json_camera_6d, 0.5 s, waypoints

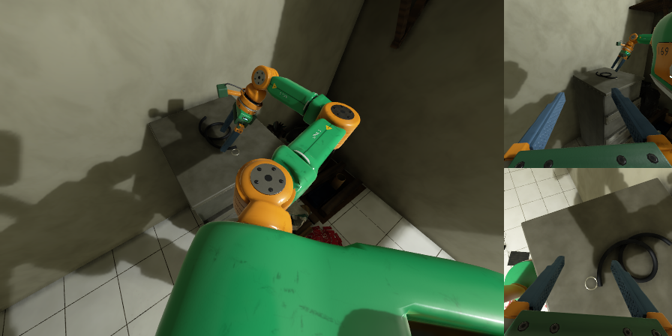R -94 -99 560, -56 53 64, -11 -81 57, 80. L -265 298 136, -4 -76 64, 100 -4 2, 80. Camera 495, 1 -58 -82
{"right": {"position": [-0.094, -0.099, 0.560], "rotation": [-0.824, -0.246, -0.510, -0.111, -0.813, 0.572], "gripper": 0.080}, "left": {"position": [-0.265, 0.298, 0.136], "rotation": [-0.011, -0.644, -0.765, 0.999, -0.036, 0.015], "gripper": 0.080}}

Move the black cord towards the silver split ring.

{"right": {"position": [-0.091, -0.102, 0.627], "rotation": [-0.833, -0.310, -0.458, -0.016, -0.815, 0.580], "gripper": 0.044}, "left": {"position": [-0.264, 0.297, 0.138], "rotation": [-0.015, -0.643, -0.765, 0.999, -0.036, 0.011], "gripper": 0.080}}
